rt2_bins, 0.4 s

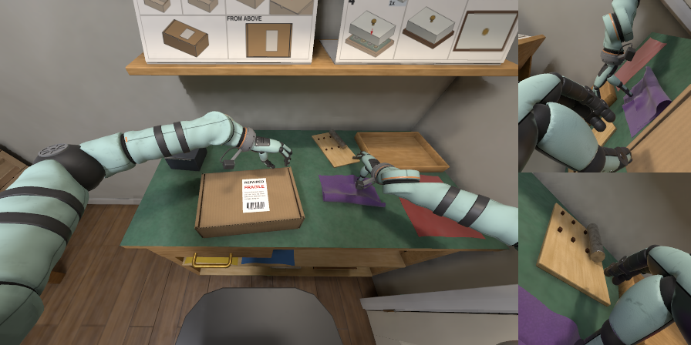R 559 -365 39, 34 -3 -94, 93 -9 34, 81, tips 13 -10 103, 18 88 105, 3 89 105. L 495 -62 144, 2 -39 -92, -3 92 -39, 29, tips 12 -19 104, 18 -60 105, 3 -60 105. Base. Head 0 43. Camera 154 -2 537, 62 0 -79, 0 -100 0

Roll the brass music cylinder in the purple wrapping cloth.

0 103 137 146 127 118 128 0 128 128 128 128 128 128 128 128 128 128 128 128 128 128 128 164 128 128 128 128 128 128 128 128 128 128 128 128 128 128
